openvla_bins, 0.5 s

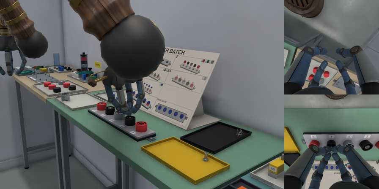R -46 52 956, 19 90 38, 14 -41 90, 10, tips 0 -15 178, 15 0 179, 0 15 178, -15 0 178. L -669 -118 1374, -1 97 25, -93 9 -35, 47, tips 0 33 179, 33 0 179, 0 -34 179, -34 0 179. Base. Camera 371, 1 -97 -26

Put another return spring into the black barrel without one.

128 129 128 127 128 127 0 128 128 128 128 128 128 128 128 128 128 128 128 128 128 128 128 128 128 62 128 128 128 128 128 128 128 128 128 128 128 128 128 128 128
